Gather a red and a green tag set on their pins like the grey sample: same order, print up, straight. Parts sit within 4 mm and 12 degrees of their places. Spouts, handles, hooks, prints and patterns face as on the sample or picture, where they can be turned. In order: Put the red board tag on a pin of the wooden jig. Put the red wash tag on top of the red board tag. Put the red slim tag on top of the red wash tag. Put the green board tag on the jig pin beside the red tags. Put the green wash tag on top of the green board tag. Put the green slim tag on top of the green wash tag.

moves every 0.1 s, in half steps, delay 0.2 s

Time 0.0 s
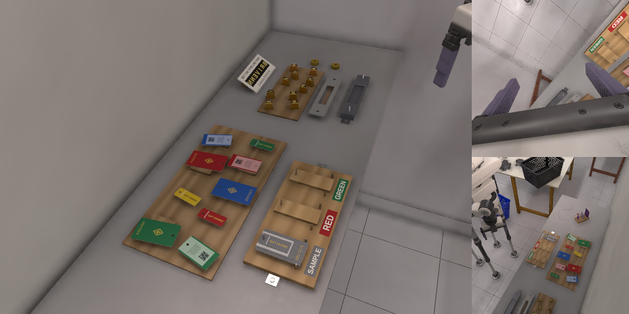C544 R602599403501600503407502463110e683577391

hold
R491502501
R475506504500500500460
R448512509500496500460
R421518514501492503469e439492544
R398524517502486505500e423506560
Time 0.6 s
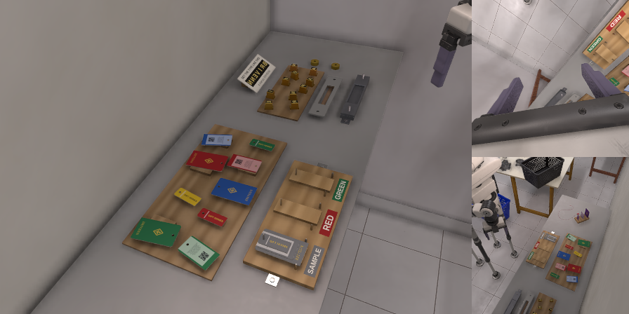C544 R595600404501600503408502461076e679576393

R389528518503480510500e414512561
R385530518503476510500e415512554
R385530518503476510500
R385530518505476510500
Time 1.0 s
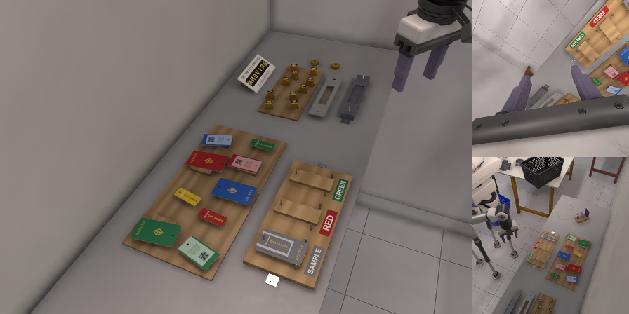C544 R575605408496600504413498450067e663577405

R384532520505474510500
R384532520505474510500
R385534518507474511500e407536533
R385534518507476511500e407540528
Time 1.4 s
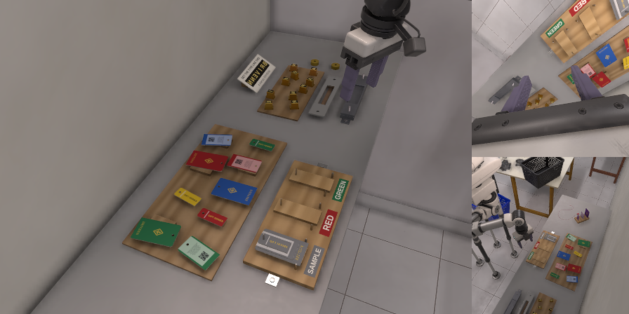C544 R551612412489599506423495436067e644579413

R385536518507476511500
R387538519507474509500
R387540519507474509500
R387542519507476509500
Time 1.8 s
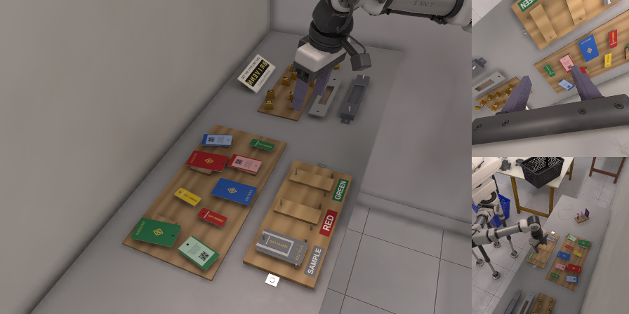C544 R525620416481598508438494422067e625586417

R389544519509476510500
R391546518509476510500
R391550518509476510500
R393554519509476510500
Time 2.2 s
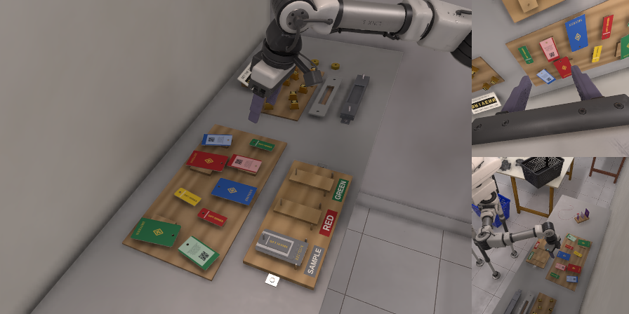C544 R503629420474596509453496412067e608592417

R396560518511476510500
R407566517509480510500
R418574515508484507500
R443568511505490504500
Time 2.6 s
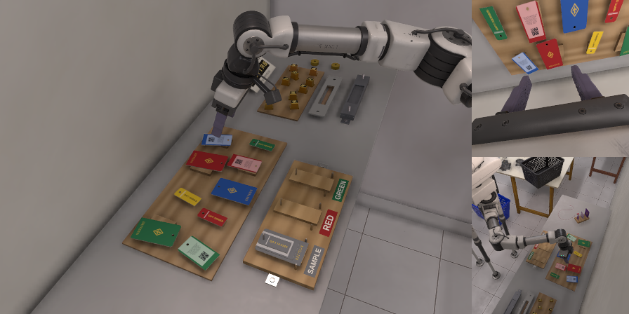C544 R484640423468594510466499406067e592599414

R468554506
R490530503
R499514502
hold
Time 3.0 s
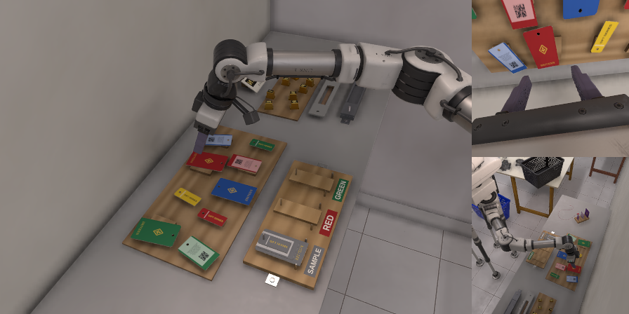C544 R476651425466593511470500405067e586605411

hold
R499504502500500500493
R497524508
R496546511
R496556511501500503500
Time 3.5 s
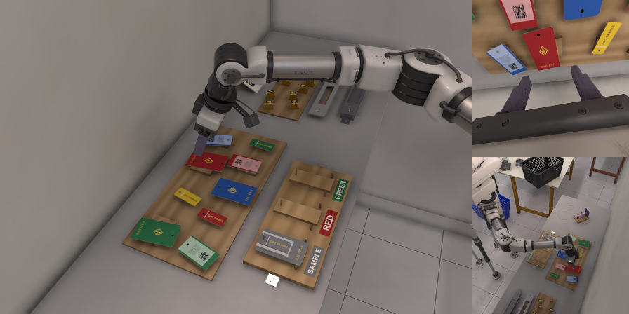C544 R476653425466593511470500405061e586606412

R497554508
R499548504
R499540502
R497526501
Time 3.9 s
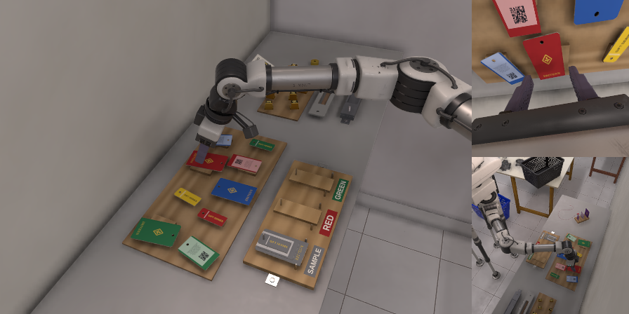C544 R476663427465593512470501405060e586612412

R500514500
hold
hold
R500502500498500499492
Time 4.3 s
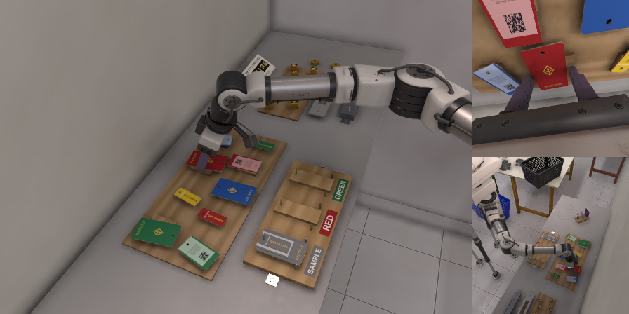C544 R475668427465593512470501405060e586614412

hold
R500502500501500498500
hold
hold
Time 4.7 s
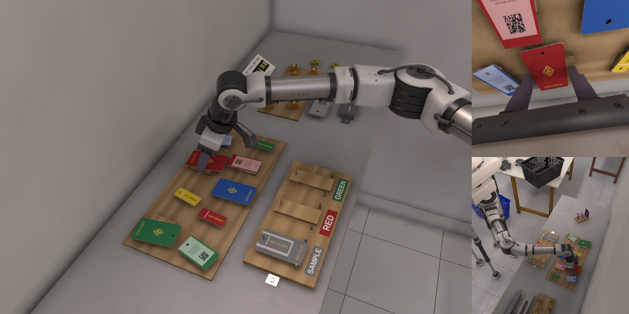C544 R475668427465593511470500405055e585614412

hold
R501494503
R502484501
R508466495503492499500
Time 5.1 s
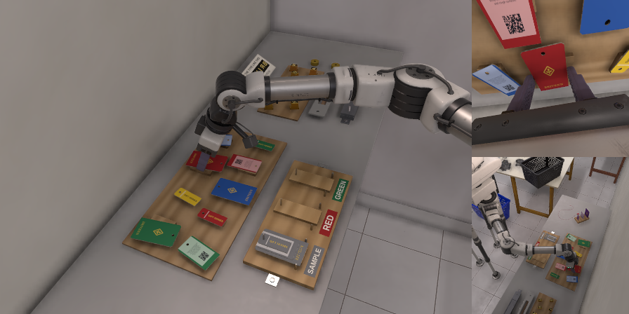C544 R475667428466593511469500405055e585613412

R518454485505482493500
R530454477509460486500
R537462469514438479500
R544472465515422476500
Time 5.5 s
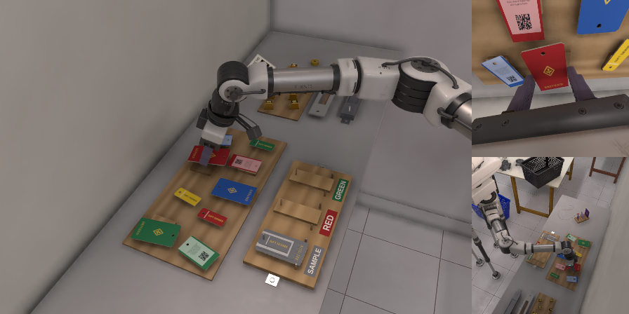C544 R479660425469594510483505402055e587608412

R548476462514416473500
R550482461509412474500
R551486459507410475500e506494502
R553490460504410476500
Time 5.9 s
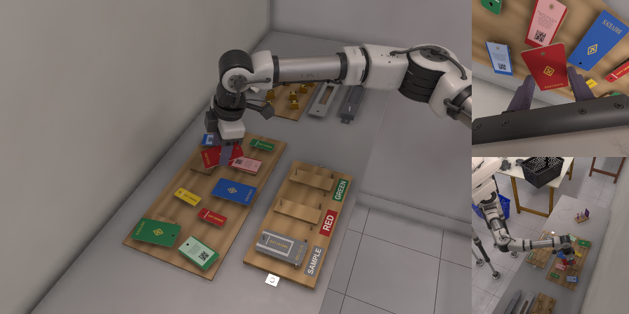C544 R490654416483599504549512414055e589603413

R553492460502410477500
R553492460497410480500
R554494458494410481500
R554498458490410481500
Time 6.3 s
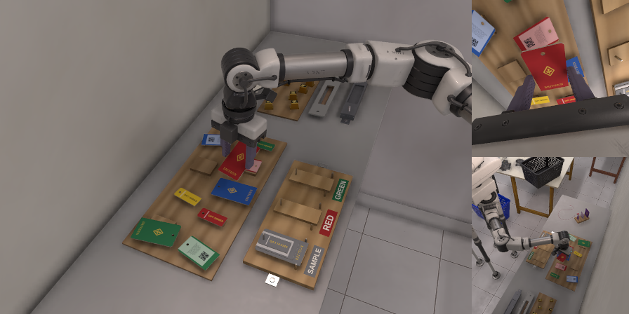C544 R499652408496600499588503453055e591602414

R552500457488410481500
R551500459485410484500e506500502
R551502459480410484500e506486500
R553504460478410486500e509472499
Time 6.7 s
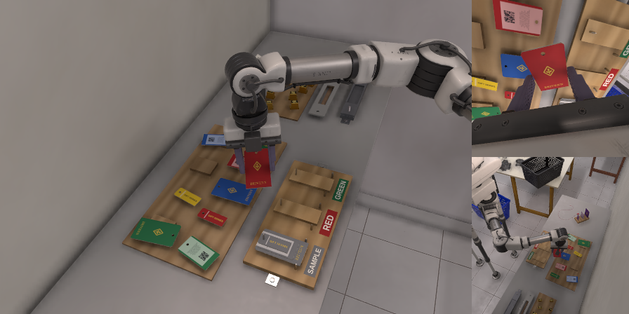C544 R511652398512599493597490524055e592603414

R553506460475412487500e508462496
R550506461472418490500e507474498
R547508464472426490500e504486499
R544514465477442494500e508488501
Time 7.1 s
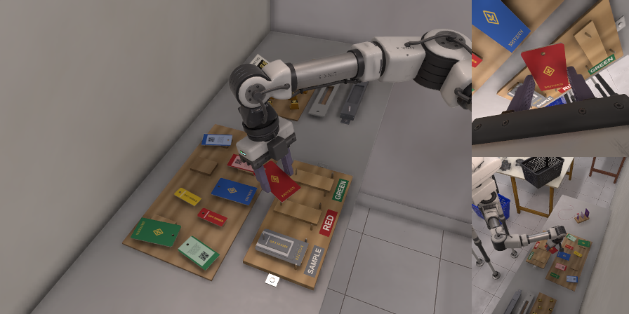C544 R521653390526596487564492576055e594597414

R541518468482460496500e516492504
R530518477491480497500e511502504
R516514486496492499500e505508504
R504510495
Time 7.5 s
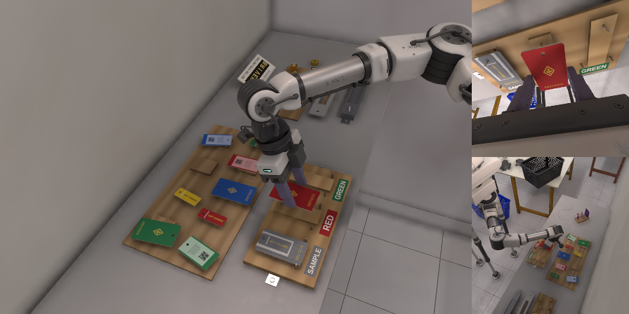C544 R528657384532593485543499590055e596595414

hold
R500500500
hold
hold
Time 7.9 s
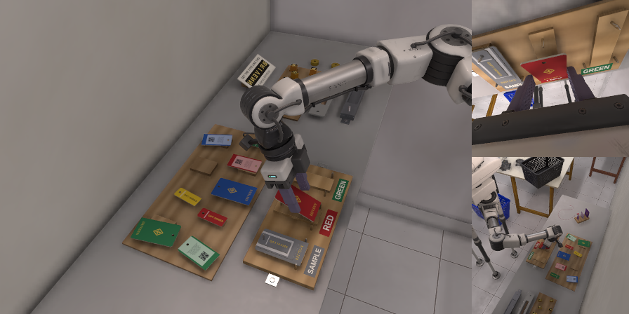C544 R529658384533593485542499591054e597596415

R500500500495502490500
R500500500489502477500e465496485
R499502502487500472500e454490479
R499502502490500475500
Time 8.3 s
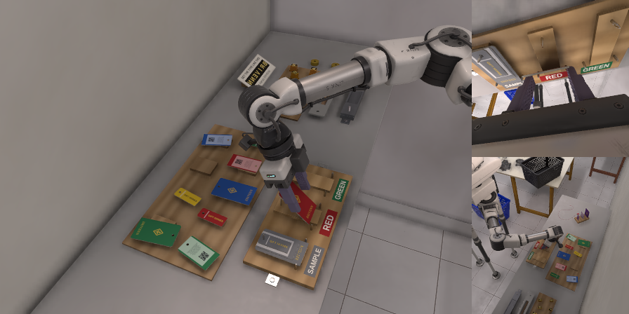C544 R529658384539590482543500590054e593596414

R500500500491500478500e462498482
R500502500491502478500e463496480
R497500501490502480500e464498481
R497502501492500482500e468500482
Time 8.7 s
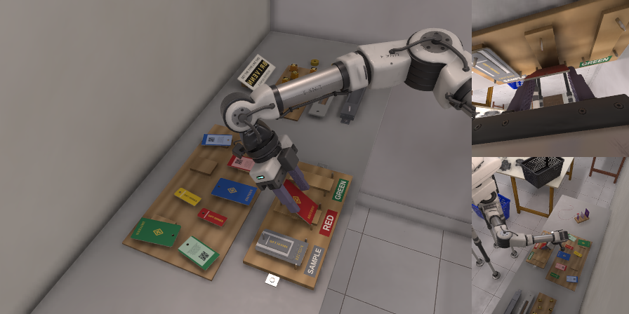C544 R529658384554580475543499590054e585595410

R499500502493500483500e468500482
R500500500493500485500e474502484
R500502500494500487500
R500502500496500488500
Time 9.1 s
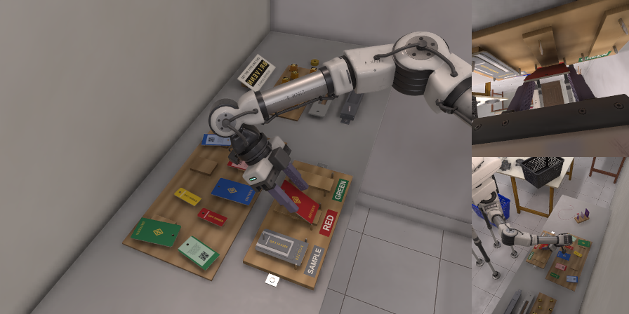C544 R528658384563572470544499590054e579596406

R500502500495502490500e482508491
R499502502496502492500
R499502502498500493500e485494488
R500504500498500495500e485492488
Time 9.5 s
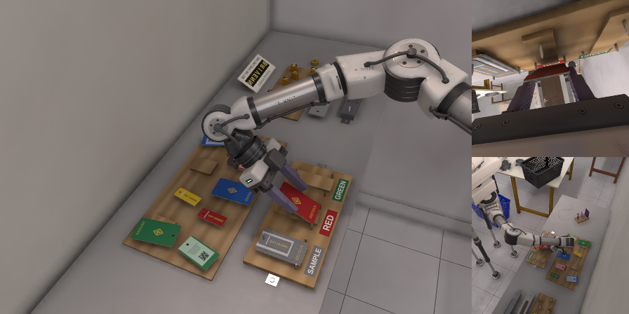C544 R528659384568565467544499590054e576597405

R498502499497500497500e493492491
R500504500499500497500
R500510500
R500516500
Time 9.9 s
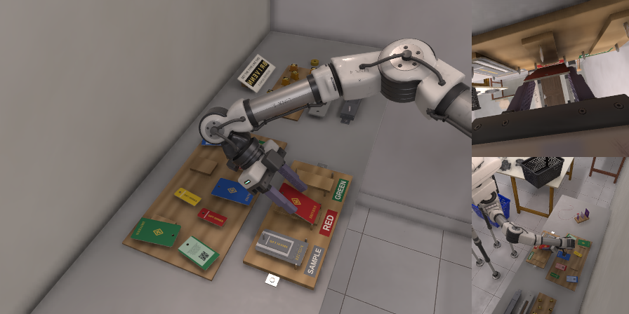C544 R528659384570563466544499590054e574596403

R500524500
R500528500
R500524500
R500516500500500500510
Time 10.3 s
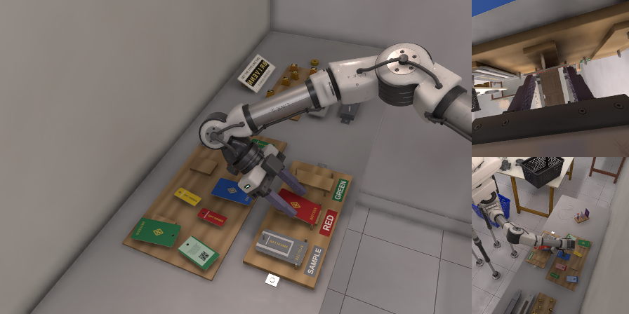C544 R528664384570563466544499590052e573599403

hold
hold
hold
hold
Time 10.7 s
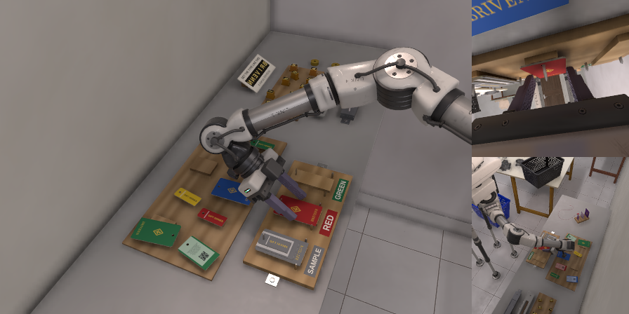C544 R528666384570563466544499590062e573601403

hold
R500488500
R497476503499500502494
R489458513502500505500e505474498
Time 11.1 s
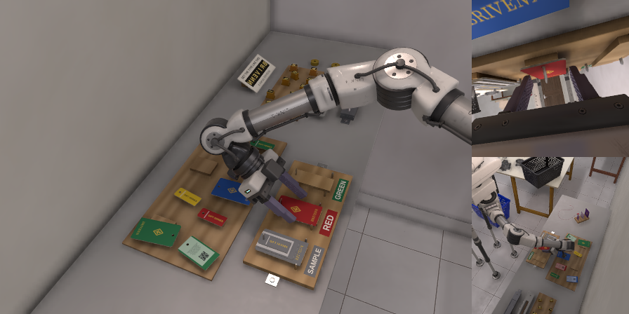C544 R528665384570563466544499590062e573600403

R478450530505500515500e505454493
R459454555515498540500
R442468579527498567500
R431484590534496582500e583446534
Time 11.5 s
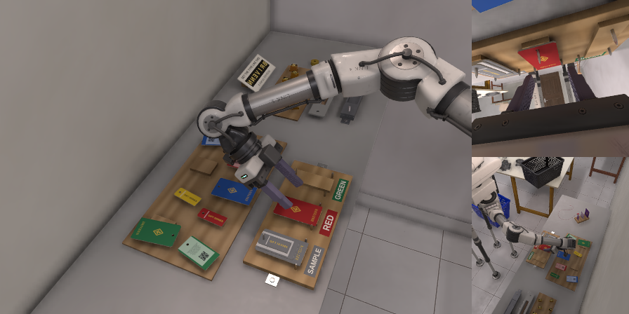C544 R524656390561573470544500590056e575592402

R428498593537496586500e597488550
R426510592537496586500e603504550
R429516591536496583500
R437522579531496573500
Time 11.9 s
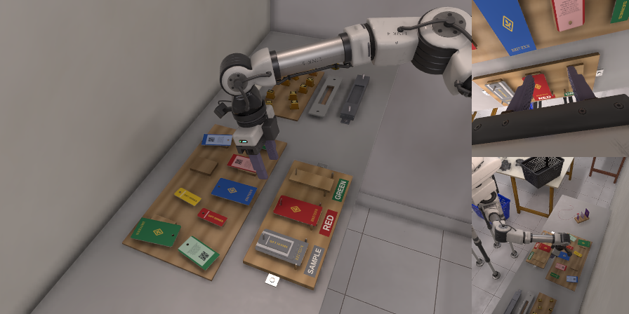C544 R510655409510599494541501591056e593586411

R450528563524498558500
R467530539515498535500
R483526517
R494516506
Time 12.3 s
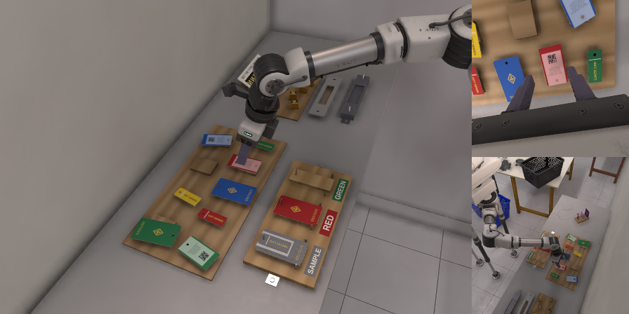C544 R499660423469594513539500592056e606589415

hold
hold
hold
R500512500500500500493
R500524500
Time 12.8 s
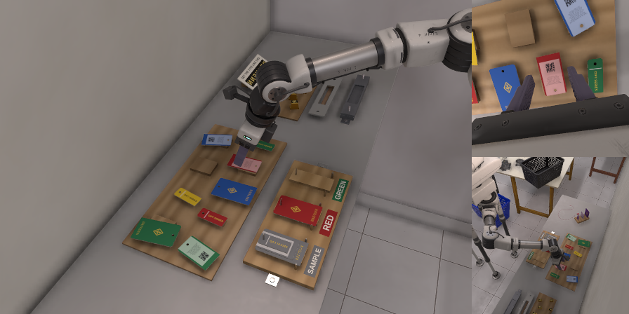C544 R499661424469594513539500592056e605590416

R500530500
R500526500
R500518500
R502510501
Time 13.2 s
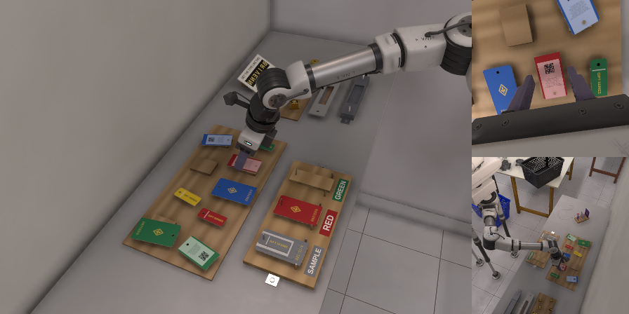C544 R499666424469594513539500592049e605592416

hold
R500502500
R500502500500500500492
hold
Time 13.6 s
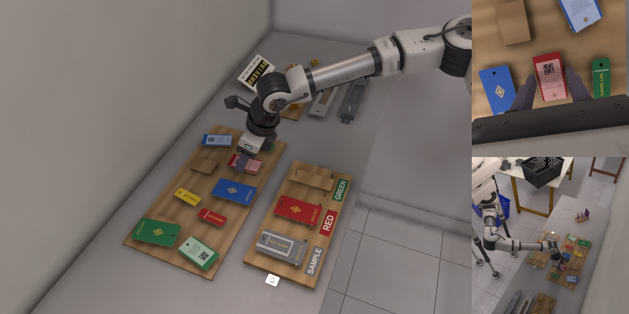C544 R499668424469594513539500592049e605593416

hold
hold
hold
hold
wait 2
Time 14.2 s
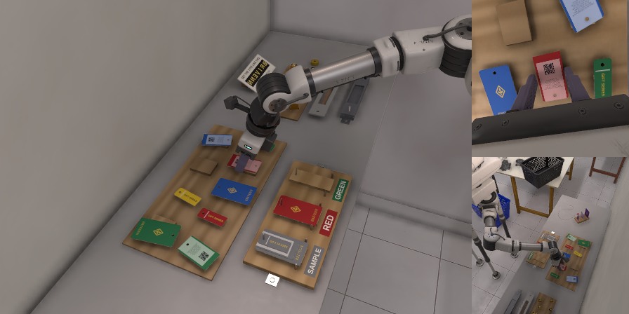C544 R499668423469594512538500592044e605593416

R502490505
R503480503500504500500
R507462498496516499500
R513454488490530498500
R514460478481550495500
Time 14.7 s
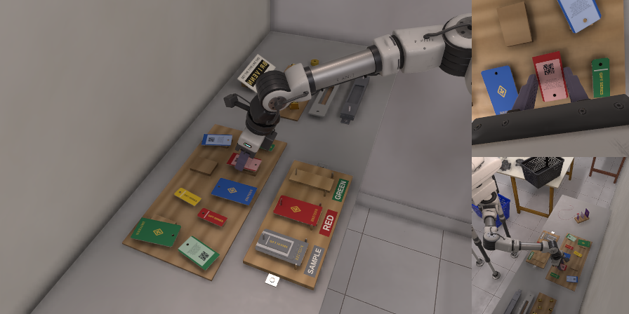C544 R500663423470595513545502589044e605591416

R518470474475570493500
R522476470474582491500
R525480466474586489500e493490495
R526484465476588489500e492496497
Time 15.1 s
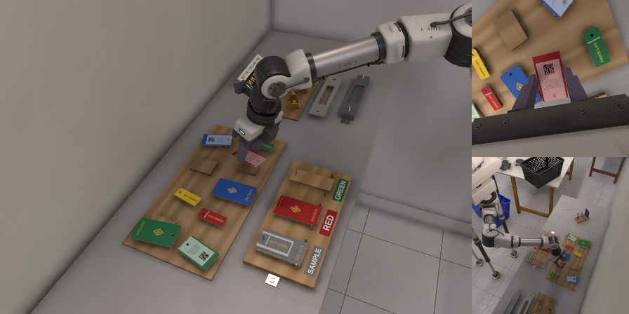C544 R504657418480598509582512555044e604585414

R526488465479590488500e493494495
R526492463482590485500e492502497
R526492463485592484500e491500497
R527494465487592483500e491498497
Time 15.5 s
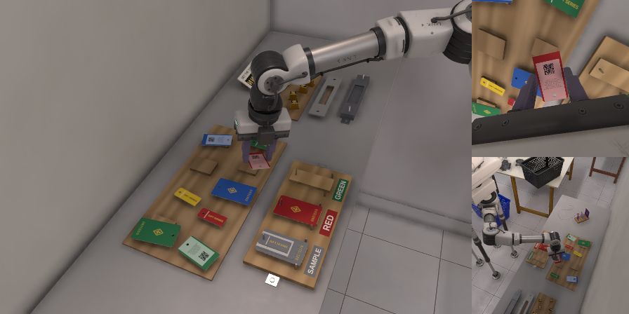C544 R508655411491599504600509502044e603584413

R528496463490592481500e492504499
R528498463494590481500e491498497
R526500463497590480500e490504498
R526500463499590478500e490506498
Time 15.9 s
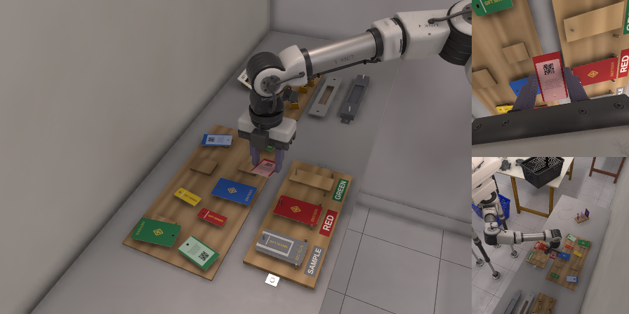C544 R514654403503600497580496441044e601584413

R528502463502590477500e491500497
R528504463506590477500e490504498
R528504463509590476500e490506498
R526508465509586474500
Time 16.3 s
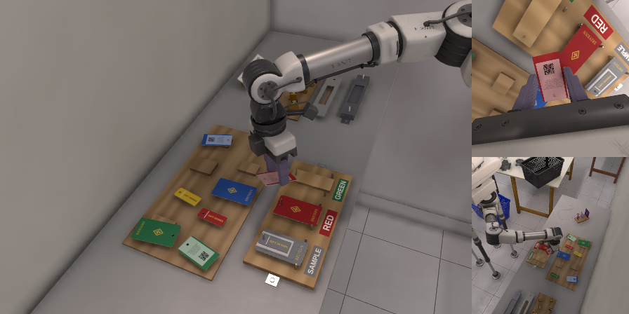C544 R520654394517598492520488403044e599585412

R525508466511582474500
R525512466512568479500e491492495
R524516468511552483500e496516505
R517518476506530489500e499524508
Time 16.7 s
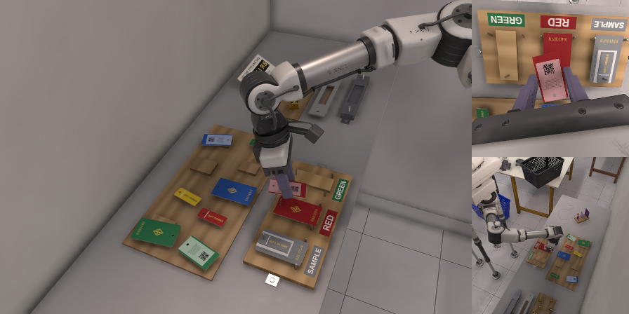C544 R525656388526596487470495405044e597584411

R509518486501514496500e501514504
R504512495e501506503
hold
R500500500
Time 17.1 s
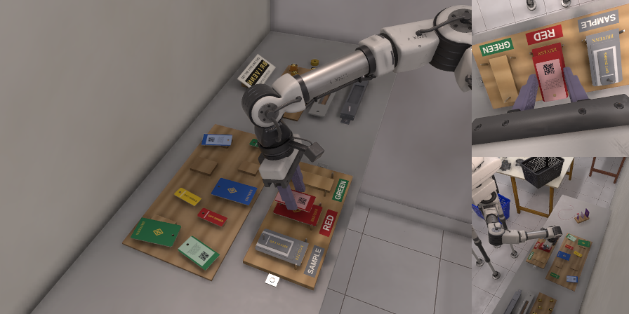C544 R527659385529595485457499410044e597587412

hold
R500500500
R498504499
R498510499
R498516499
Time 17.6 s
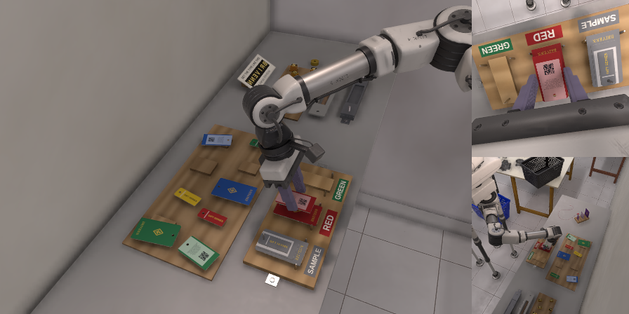C544 R527660385528595485457499410044e597587412

R498520499
R500520500
R500520500
R500516500
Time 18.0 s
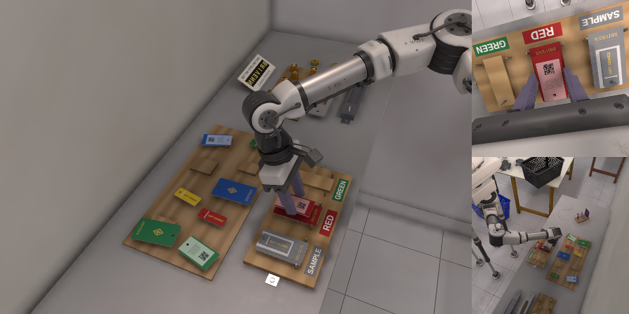C544 R527663385528595485457499410044e596589413

R500512500500500500507
hold
R500502500
hold
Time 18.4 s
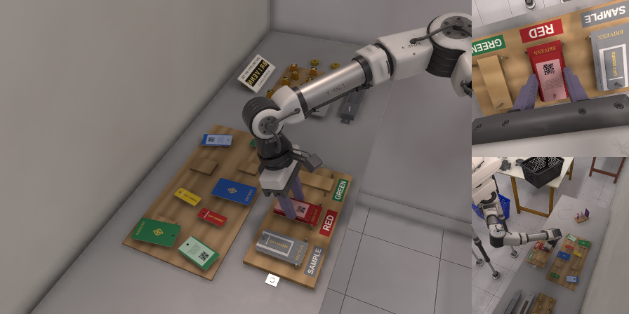C544 R527666385529595485457499410044e596590413

hold
hold
R500490500
R497478501
R485462501502500501500
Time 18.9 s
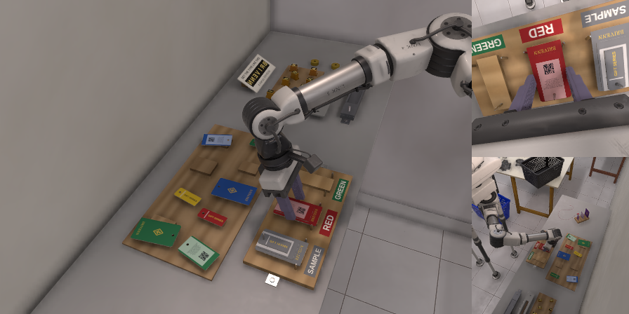C544 R527665385528595485457499410051e596590413

R467454499502500505487
R441460498509500516500
R422474499516502527500
R414486497518504534500
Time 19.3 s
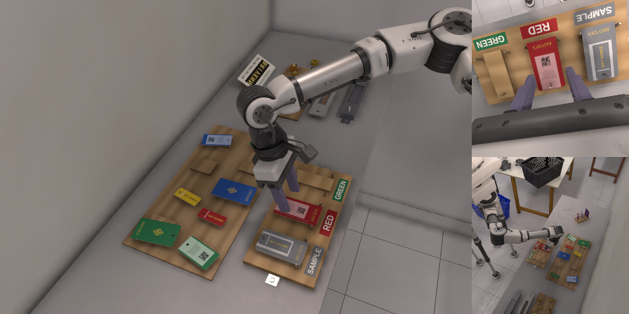C544 R520657385524596488457499410051e593586411

R411492498519506537500
R410500497519504537500e477498487
R410504497519504537500e475518493
R412510496519504537500e476524496
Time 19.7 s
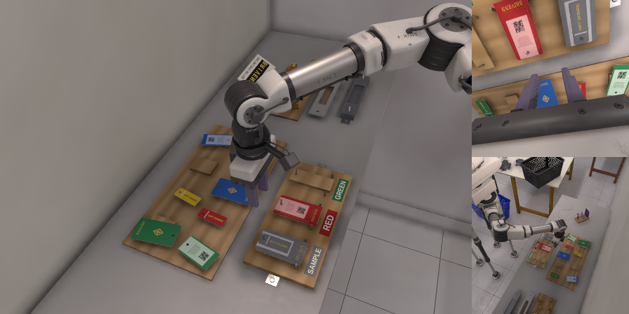C544 R502655384500600501454501411038e588584408

R416514497517504536500
R425518496514504531500
R437522498511502523500
R458524500505502515500
